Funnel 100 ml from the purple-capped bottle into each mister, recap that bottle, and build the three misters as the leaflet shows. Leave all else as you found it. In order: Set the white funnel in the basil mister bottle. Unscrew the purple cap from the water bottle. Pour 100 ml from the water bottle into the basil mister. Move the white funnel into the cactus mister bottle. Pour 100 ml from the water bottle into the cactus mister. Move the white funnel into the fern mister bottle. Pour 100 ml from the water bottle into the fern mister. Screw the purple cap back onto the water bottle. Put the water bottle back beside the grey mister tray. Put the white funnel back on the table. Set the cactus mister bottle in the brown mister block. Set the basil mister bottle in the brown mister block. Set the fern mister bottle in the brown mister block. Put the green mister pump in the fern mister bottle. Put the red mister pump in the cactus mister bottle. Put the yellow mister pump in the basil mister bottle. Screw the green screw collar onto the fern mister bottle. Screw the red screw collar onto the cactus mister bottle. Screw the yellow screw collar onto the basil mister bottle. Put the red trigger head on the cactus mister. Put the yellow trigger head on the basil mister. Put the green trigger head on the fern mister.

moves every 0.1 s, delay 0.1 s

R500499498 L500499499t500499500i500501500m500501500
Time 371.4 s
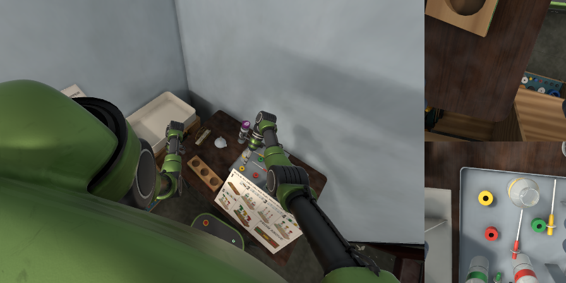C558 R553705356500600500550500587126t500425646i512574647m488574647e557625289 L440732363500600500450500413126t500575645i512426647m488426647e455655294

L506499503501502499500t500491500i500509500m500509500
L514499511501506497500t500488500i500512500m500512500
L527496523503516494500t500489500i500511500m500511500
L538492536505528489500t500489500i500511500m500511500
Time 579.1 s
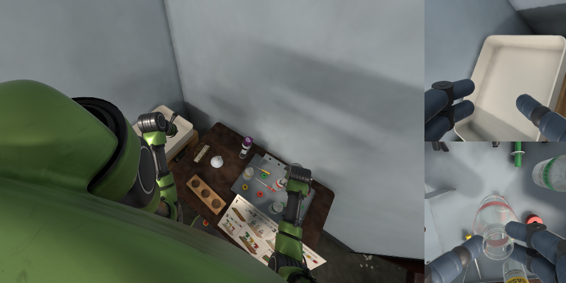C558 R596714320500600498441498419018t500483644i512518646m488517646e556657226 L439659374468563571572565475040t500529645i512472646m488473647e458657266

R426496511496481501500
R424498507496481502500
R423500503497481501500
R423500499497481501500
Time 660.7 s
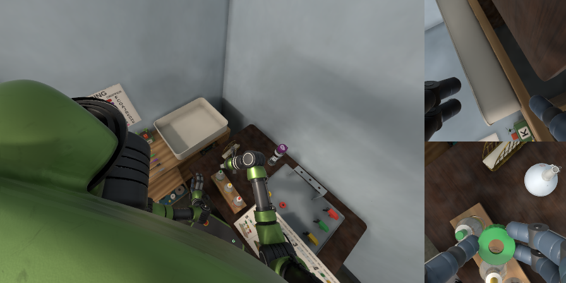C558 R521705334499596530599497513026t500478645i512519645m488522646e551656235 L471743330487515598454587481066t500542646i512459647m488459647e432654269

R473525484499484501500 L467514504484458471500
R485525489499489500500t500522491i500485494m500480492 L472512502486457472500
R494517494t500516494i500489496m500485494 L477510501488456472500
Rm500485495 L482509500489456473500
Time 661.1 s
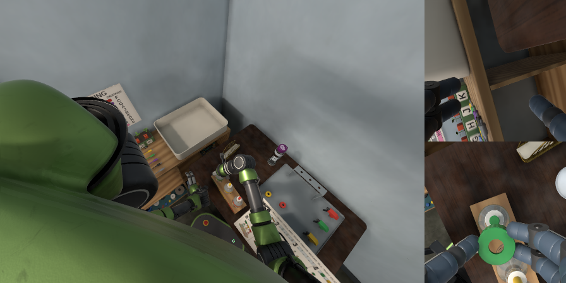C558 R512713329494596528595497531026t500478645i512519645m488522646e549656235 L458749332451544576504588452066t500542646i512459647m488459647e436653254

Ri500489497 L488507500490455473500
R500501499t500517494 L493505500491455474500
L498503500491454474500
R500500499 L501502500492454475500
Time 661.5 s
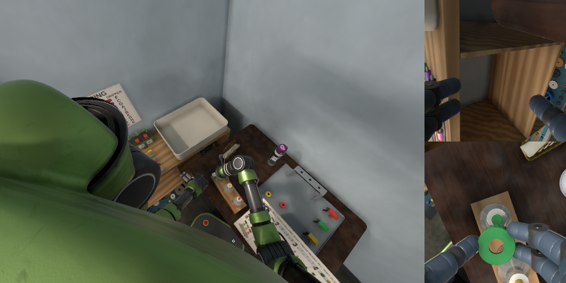C558 R511714329494596528595497532026t500478645i512519645m488522646e549656235 L454752331438566541551574457066t500542646i512459647m488459647e445655252

L506500501492453476500
L509498501491453476500
L514496502491453477500
L517495503490453477500
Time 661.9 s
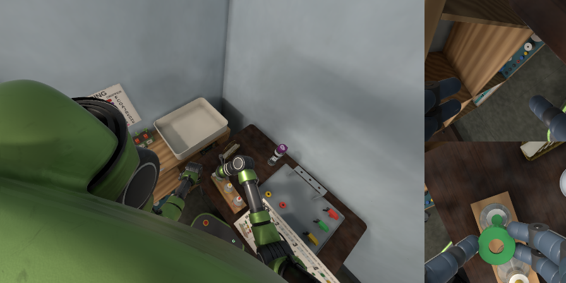C558 R511714329494596528595497532026t500478645i512519645m488522646e549656235 L457752330446584503583553487066t500542646i512459647m488459647e452656256

L520493504490453477500
L522492504489454477500
L525491505488454477500
L529490505487455476500
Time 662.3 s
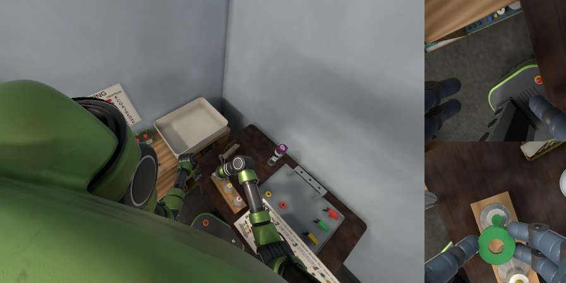C558 R511714329494596528595497532026t500478645i512519645m488522646e549656235 L464751331476593472591532527066t500542646i512459647m488459647e456657263

L532489506486455475500
L534488506486456473500
L535487505485458471500
L537486504485459469500
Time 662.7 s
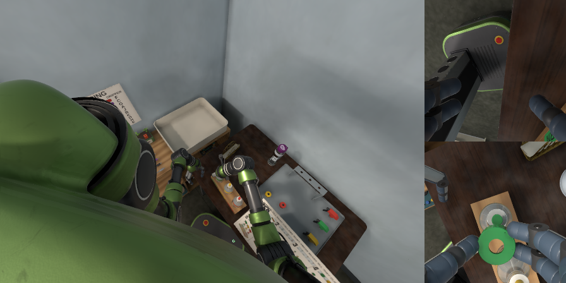C558 R511714329494596528595497532026t500478645i512519645m488522646e549656234 L474748332514590458577517561066t500542646i512459647m488459647e457657266

L539486503485461467500
L540486502486463465500
L539487502488465464500
L536487503491467465500
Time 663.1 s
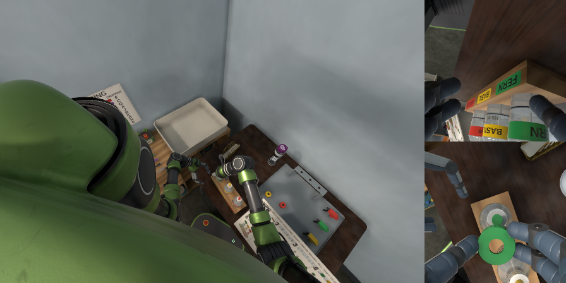C558 R511714329494596528595497532026t500478645i512519645m488522646e549656235 L489743333566565462546505589066t500542646i512459647m488459647e458658268

L528489505495473472500
L518491507498480480500
L510494506499488489500
hold
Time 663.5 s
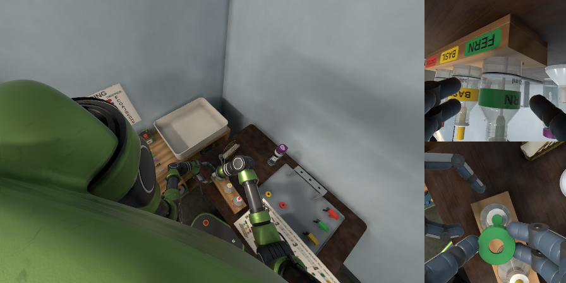C558 R511714329494596528595497532026t500478645i512519645m488522646e549656235 L497739336587544479523500597066t500542646i512459647m488459647e458657267

L502499501500497498500
hold
hold
hold
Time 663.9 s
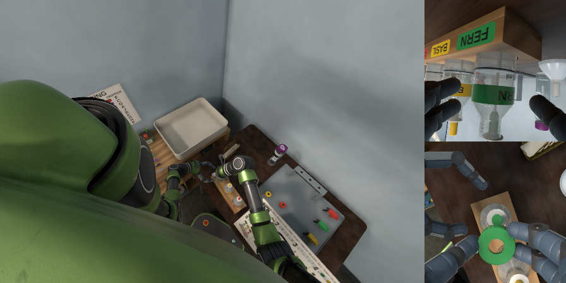C558 R511714329494596528595497532026t500478645i512519645m488522646e549656235 L498739336589542481521500598066t500542646i512459647m488459647e458657267

R499500503 L503500498
R499502507 L507502497
R498505513 L514505495
R497508515499500500500 L519508494
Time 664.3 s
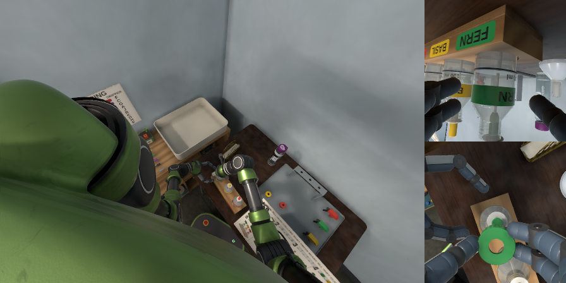C558 R511714331494596528595497532026t500478645i512519645m488522646e549656237 L500740336589542481521500598066t500542646i512459647m488459647e458657267

R498512512 L523510493
R499516507 L524510493
R500517502 L520508494
R500515499 L516506495
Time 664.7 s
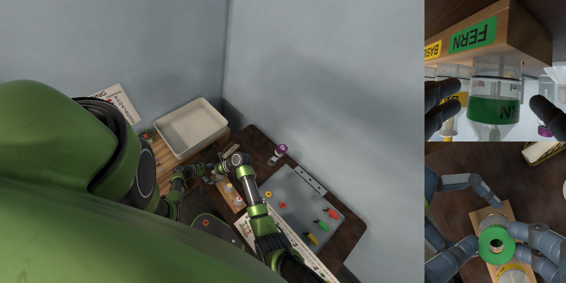C558 R510718334494596527595497532026t500478645i512519645m488522646e548655240 L506743334589542481521500598066t500542646i512459647m488459647e457657267

R500510496
R500506495
hold
L501500499
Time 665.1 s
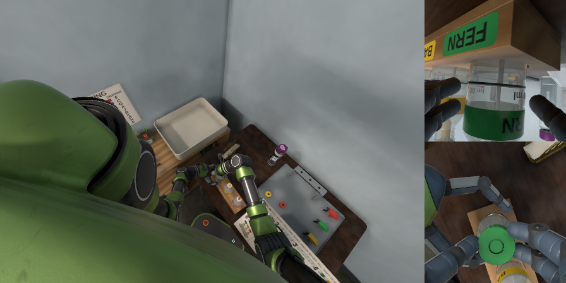C558 R510722334494596527595497532026t500478645i512519645m488522646e548655241 L509744334589542481521500598066t500542646i512459647m488459647e457658268

hold
hold
hold
hold
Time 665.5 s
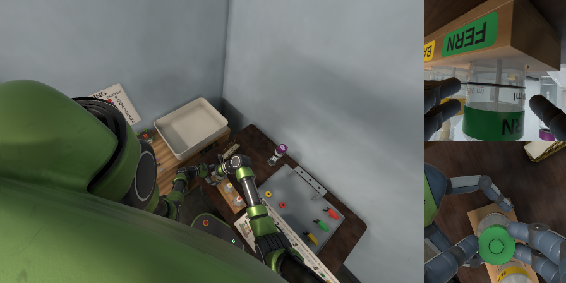C558 R510722334494596527595497532026t500478645i512519645m488522646e548655240 L509744334589542481521500598066t500542646i512459647m488459647e457658268

R500499498
hold
R500501498
R500503499
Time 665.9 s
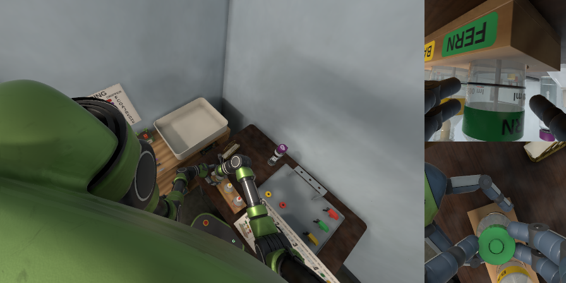C558 R510722333494596527595497532026t500478645i512519645m488522646e548655240 L509744334589542481521500598066t500542646i512459647m488459647e457658268

R500505499
R500505499
hold
hold
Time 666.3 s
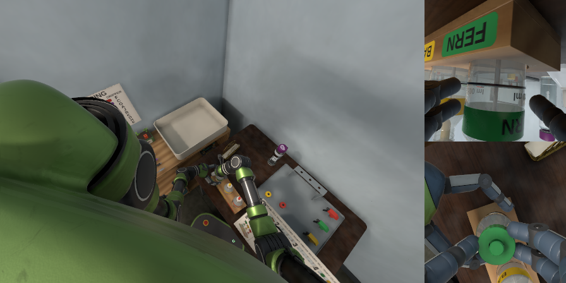C558 R510723333494596527595497532026t500478645i512519646m488522646e548655241 L509744334589542481521500598066t500542646i512459647m488459647e457658268

hold
R500500499
hold
hold
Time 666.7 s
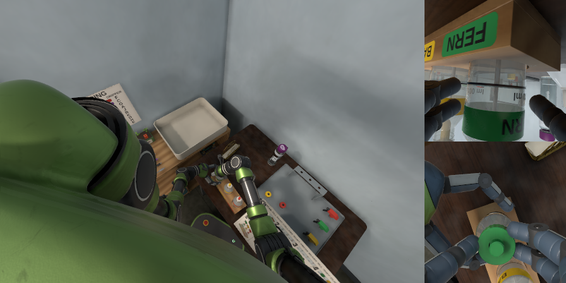C558 R510724333494596527595497532026t500478645i512519646m488522646e548655241 L509744334589542481521500598066t500542646i512459647m488459647e457658268

R500501499 Lt500496500i500504500m500504500
R500503499500502500500 Lt500495500i500505500m500505500
R500504499500513500500 Li500505500
R499504499500527500500 Lt500495500i500505500m500505500
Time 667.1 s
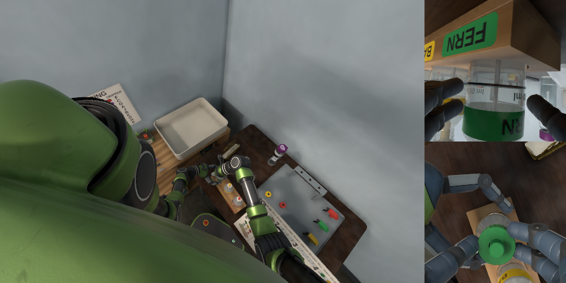C558 R510725334495596527596497529026t500478645i512519646m488522646e548655240 L509744334589542481521500598058t500538646i512463647m488463647e457658268

R499503498501543500500 Lt500495500i500505500m500505500
R499501499501554500500 Lt500494500i500505500m500506500
R499501499501558500500t500519493i500486494m500482494 Lt500499500i500505500m500506500
R498501499501557501500t500522492i500483494m500480493 Lt500493498i500504499m500505499
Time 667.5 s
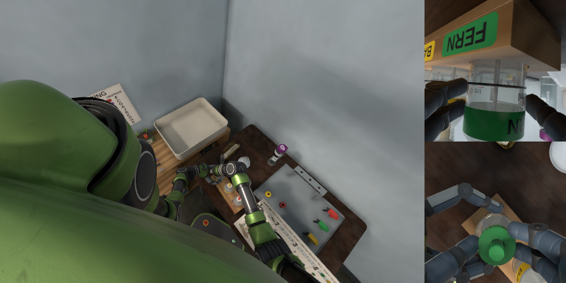C558 R510725334509596525598496478026t500478645i512520646m488522646e548656234 L509744334589542481521500598052t500536646i512467647m488467647e457658268

R498501499502553501500t500524490i500481492m500478492 Lt500482495i500512498m500512497
R498501500502548501500 Lt500471490i500519495m500520494
R498500500502539500500i500482493 Lt500471490i500522494m500522493
R499500500501530500500t500518493i500486495m500483494 Lt500471490i500523494m500524493
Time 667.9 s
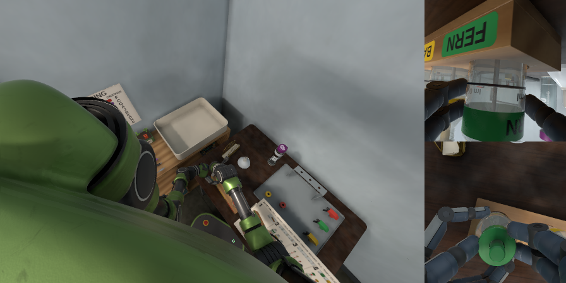C558 R510725334519596519576497435025t500478645i512519645m488522646e546656233 L509744334589542481521500598049t500533645i512467647m488467647e457658268

R499500499501518499500t500506498i500495498m500494498 Lt500472491
R500500499t500499500i500501500m500501500
Rt500498500i500502500m500502500
R501500499500501500500t500497500i500503500m500503500
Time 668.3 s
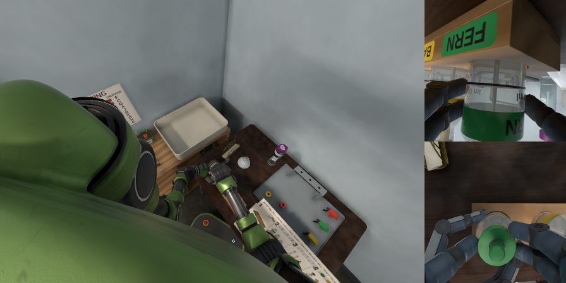C558 R510725334523596515561498421029t500477645i512521646m488524646e545656235 L509744334589542481521500598048t500533645i512467647m488467647e457658268

R501500499497500504500t500497500i500503500m500503500
R501500499494499509500t500497500i500503500
R502501500489496516500i500504500
R502501500485489520500t500498500
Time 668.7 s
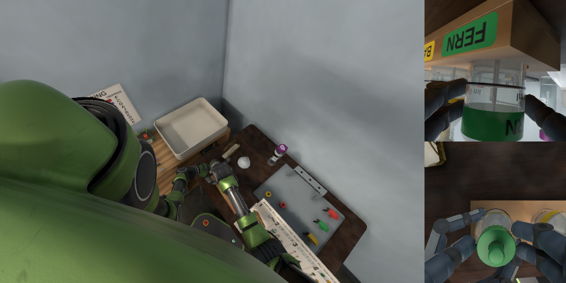C558 R510726334516598510562498422036t500473645i512524646m488527646e545656236 L509744334589542481521500598048t500533645i512467647m488467647e457658268

R502501500486472516500i500503501m500501501
R501499500491453510500t500499501
R499499500496437505500
R498498500499428503500
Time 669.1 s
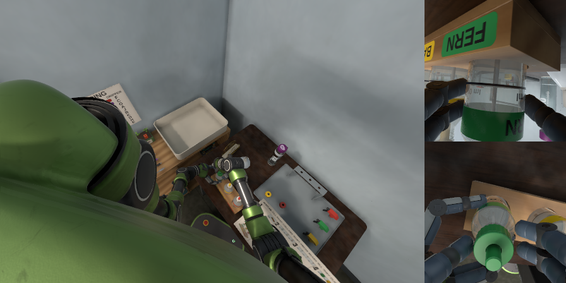C558 R511727333502600499588498453039t500471645i512528647m488528647e546654243 L509744334589542481521500598048t500533645i512467647m488467647e457658268

R498498500500423502500
R499498499499422502500
R499497499499421501500
R500497498499421501500
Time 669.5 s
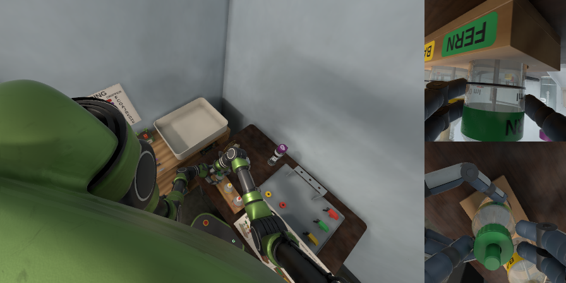C558 R510727333501600501597498523039t500471646i512528647m488528647e545650253 L509744334589542481521500598048t500533645i512467647m488467647e457658268

R500498498499421500500
R500498497498421500500
R500498497498421499500
R501498497498421499500
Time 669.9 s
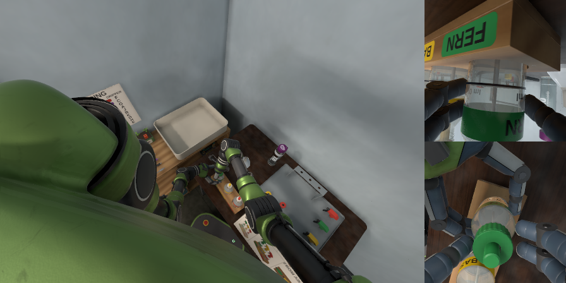C558 R510727333500600502546498589039t500471646i512528647m488528647e540642268 L509744334589542481521500598048t500533645i512467647m488467647e457657267

R501498497498421499500
R501498498499421499500
R501498498499421498500
R502498498500421498500
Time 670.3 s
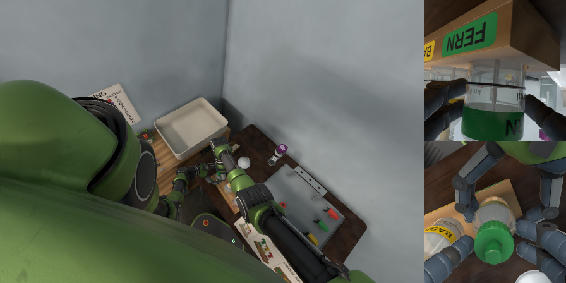C558 R510726333498600501464499593039t500471646i512528647m488528647e533635275 L509744333589542481521500598048t500533645i512467647m488467647e457657267

R502498498500421498500
R502499498500421498500
R502499499501422498500
R501499499501424498500t500504500i500496500m500496500
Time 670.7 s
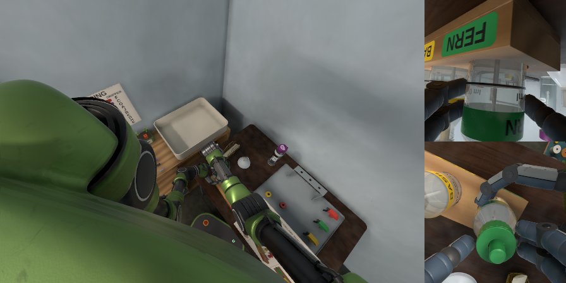C558 R510726333498600499406498535039t500471646i512528647m488528647e530640268 L509744334589542481521500598048t500533645i512467647m488467647e457657267

R502498499502435498500t500506500i500495500m500495500
R502498500502449498500i500495500m500495500
R501499500502467499500t500506500i500495500m500495500
Rt500506500i500499500m500494500
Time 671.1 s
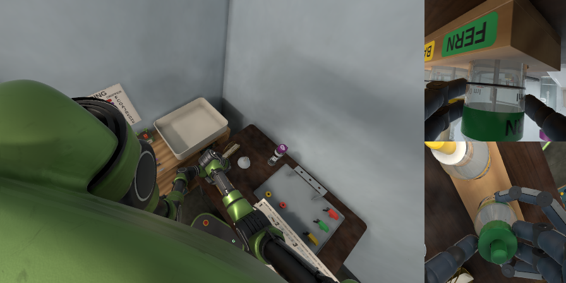C558 R511726334500600499405499468031t500476646i512524647m488524647e533647255 L509744334589542481521500598048t500533645i512467647m488467647e457658268

Rt500505498i500495499m500496499
Rt500515494i500487496m500489496
Rt500524488i500479492m500481492
Rt500526487i500477491m500478491
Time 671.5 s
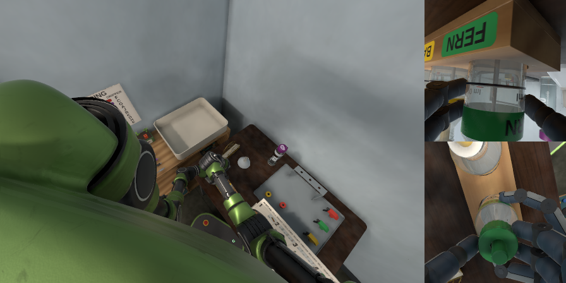C558 R511726334500600500409500459027t500479645i512524647m488522647e534649253 L509744334589542481521500598048t500533645i512467647m488467647e457658268

Ri500476491 Lt500473492i500524493
hold
Rm500478492
hold
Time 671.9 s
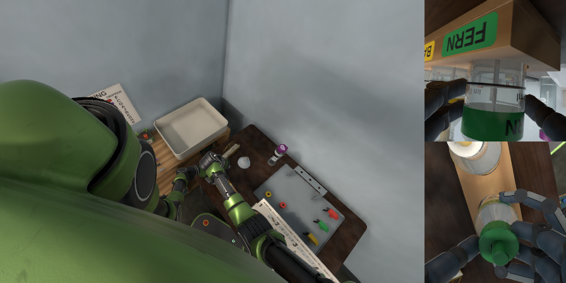C558 R511726334500600500409500459026t500480644i512523647m488522646e534649252 L509744334589542481521500598048t500533645i512467646m488467647e457657268

hold
R501498499
hold
hold
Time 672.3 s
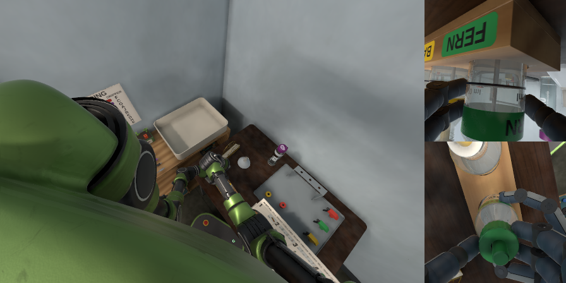C558 R511726334500600500409500459026t500480644i512523647m488522646e534649252 L509744334589542481521500598048t500533645i512467646m488467647e457657268

hold
hold
hold
R501499498500501499500
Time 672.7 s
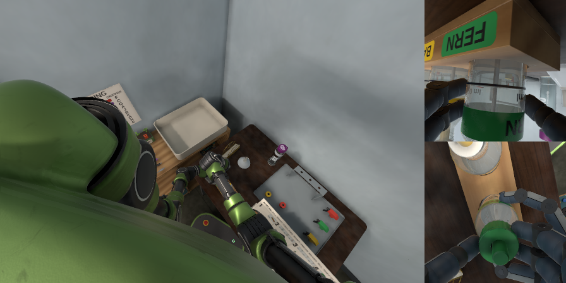C558 R511726334500600500409500459026t500480644i512523647m488522646e534649252 L509744334589542481521500598048t500533645i512467646m488467647e457658268

R501499498500509499500
R500499498500519500500
R500499498500536500500
R501499498500551500500
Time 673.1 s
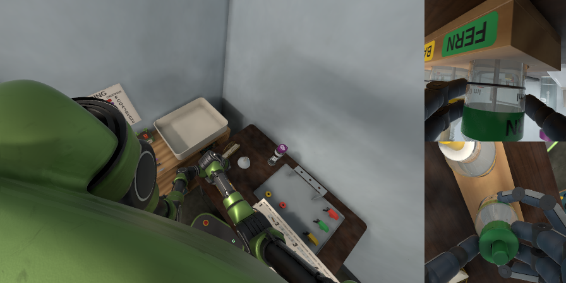C558 R511726334499600500403499475026t500480644i512523647m488522646e533647255 L509744334589542481521500598048t500533645i512467646m488467647e457658268

R501499499500562499500
R501498498500567499500
R501498498500569499500
R501499498499570499500
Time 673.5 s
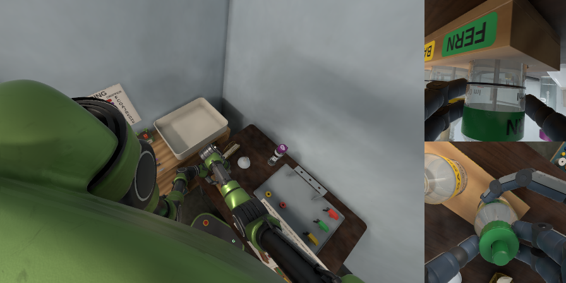C558 R511726333499600501406499534026t500480644i512523647m488522646e530642264 L509744334589542481521500598048t500533645i512467646m488468647e457657268

R501499498499570500500
R501499498499571500500
R500499498499571500500
R500499498499571500500
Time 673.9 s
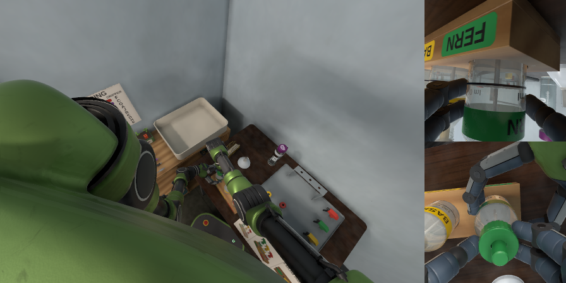C558 R511727333500600501455499589026t500480644i512523646m488522646e530636274 L509744334589542481521500598048t500533645i512468646m488468646e457658268

R500499498499571501500
R500499499500571501500
R500499499500571501500
R500498499500571501500
